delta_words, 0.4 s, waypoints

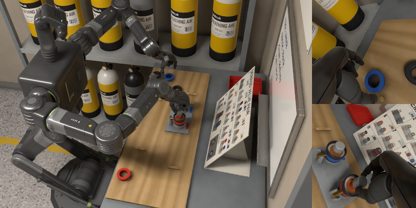R 53 1099 1064, 0 100 0, 92 0 39, 12, tips 15 27 124, 15 65 126, 6 43 69, -9 41 61, -22 40 55. L 12 1152 1418, 0 100 0, -76 0 -65, 49, tips 15 -3 124, 15 -90 126, 7 -44 74, -10 -41 66, -21 -39 60. Base. Camera 2049, -4 70 71, 100 5 0

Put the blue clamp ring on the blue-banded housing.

R right 0 tipaway 0 close 12t500506499i501495499m500500500r500500500l501499501 L down 11 away 2 ccw 4t500499500i500500500m500500500r500500499l500500500 B500500500
